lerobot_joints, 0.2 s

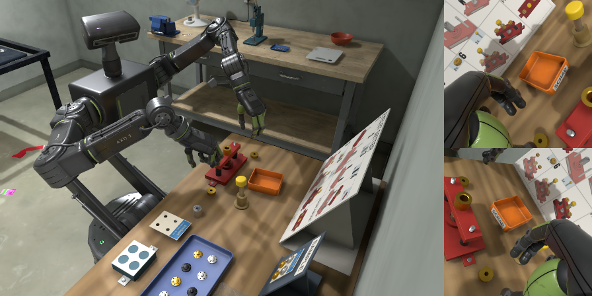R joints 101 47 -75 95 97 -76 11, 514 -156 136, -5 5 -100, 76 64 0, 39, tips 15 20 124, 23 74 125, 6 74 125, -10 39 64, -22 40 58. L joints 130 29 -117 94 99 -55 43, 543 84 128, 0 1 -100, -94 35 0, 43, tips 15 -18 124, 24 -76 125, 6 -75 125, -10 -42 63, -21 -39 56. Torso joints 229. Base. Camera 970 -806 761, -42 70 -59, 86 51 0
{"right_j1.pos": 100.8, "right_j2.pos": 47.5, "right_j3.pos": -74.7, "right_j4.pos": 94.5, "right_j5.pos": 97.0, "right_j6.pos": -75.5, "right_j7.pos": 11.1, "right_grip.pos": 41, "right_thumb_x.pos": 15.0, "right_thumb_y.pos": 19.8, "right_thumb_z.pos": 124.3, "right_index_x.pos": 23.4, "right_index_y.pos": 74.5, "right_index_z.pos": 125.4, "right_middle_x.pos": 5.8, "right_middle_y.pos": 73.7, "right_middle_z.pos": 125.3, "right_ring_x.pos": -9.8, "right_ring_y.pos": 39.3, "right_ring_z.pos": 64.2, "right_little_x.pos": -21.9, "right_little_y.pos": 39.9, "right_little_z.pos": 58.1, "left_j1.pos": 130.0, "left_j2.pos": 29.4, "left_j3.pos": -117.0, "left_j4.pos": 94.1, "left_j5.pos": 98.9, "left_j6.pos": -54.7, "left_j7.pos": 43.0, "left_grip.pos": 45, "left_thumb_x.pos": 14.9, "left_thumb_y.pos": -17.6, "left_thumb_z.pos": 124.5, "left_index_x.pos": 24.2, "left_index_y.pos": -76.1, "left_index_z.pos": 125.0, "left_middle_x.pos": 5.9, "left_middle_y.pos": -75.4, "left_middle_z.pos": 125.2, "left_ring_x.pos": -10.1, "left_ring_y.pos": -41.7, "left_ring_z.pos": 63.1, "left_little_x.pos": -21.3, "left_little_y.pos": -39.4, "left_little_z.pos": 56.4, "t1.pos": 229.4, "forward.pos": 0.0, "left.pos": 0.0, "turn_left.pos": 0.0}

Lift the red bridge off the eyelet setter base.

{"right_j1.pos": 99.4, "right_j2.pos": 52.3, "right_j3.pos": -71.9, "right_j4.pos": 93.6, "right_j5.pos": 103.1, "right_j6.pos": -77.4, "right_j7.pos": 7.5, "right_grip.pos": 42, "right_thumb_x.pos": 15.1, "right_thumb_y.pos": 19.2, "right_thumb_z.pos": 124.3, "right_index_x.pos": 23.3, "right_index_y.pos": 74.7, "right_index_z.pos": 125.4, "right_middle_x.pos": 5.8, "right_middle_y.pos": 73.9, "right_middle_z.pos": 125.2, "right_ring_x.pos": -9.8, "right_ring_y.pos": 40.3, "right_ring_z.pos": 65.9, "right_little_x.pos": -21.7, "right_little_y.pos": 39.8, "right_little_z.pos": 58.5, "left_j1.pos": 133.0, "left_j2.pos": 21.7, "left_j3.pos": -117.6, "left_j4.pos": 95.9, "left_j5.pos": 96.3, "left_j6.pos": -57.4, "left_j7.pos": 59.7, "left_grip.pos": 45, "left_thumb_x.pos": 15.3, "left_thumb_y.pos": -17.7, "left_thumb_z.pos": 124.5, "left_index_x.pos": 24.2, "left_index_y.pos": -76.2, "left_index_z.pos": 125.0, "left_middle_x.pos": 5.8, "left_middle_y.pos": -76.2, "left_middle_z.pos": 125.1, "left_ring_x.pos": -9.8, "left_ring_y.pos": -41.2, "left_ring_z.pos": 64.7, "left_little_x.pos": -21.3, "left_little_y.pos": -39.3, "left_little_z.pos": 57.9, "t1.pos": 229.4, "forward.pos": -0.1, "left.pos": -0.1, "turn_left.pos": 0.0}
